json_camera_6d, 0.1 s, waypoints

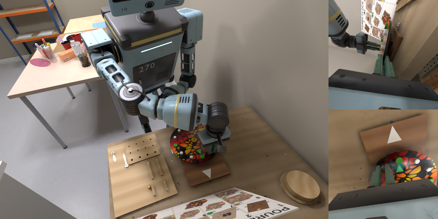R 197 170 715, 8 72 69, -96 24 -15, 12. L 84 83 849, 44 59 -67, 7 73 68, 6. Base. Camera 685, -8 -72 -69
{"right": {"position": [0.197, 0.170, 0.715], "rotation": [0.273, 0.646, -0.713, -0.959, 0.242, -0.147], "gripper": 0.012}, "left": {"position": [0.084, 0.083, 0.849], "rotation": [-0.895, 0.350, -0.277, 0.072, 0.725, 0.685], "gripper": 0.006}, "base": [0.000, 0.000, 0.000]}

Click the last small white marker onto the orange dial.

{"right": {"position": [0.198, 0.172, 0.716], "rotation": [0.273, 0.646, -0.712, -0.959, 0.241, -0.149], "gripper": 0.022}, "left": {"position": [0.084, 0.083, 0.849], "rotation": [-0.895, 0.347, -0.281, 0.064, 0.723, 0.688], "gripper": 0.000}, "base": [0.000, 0.000, 0.000]}
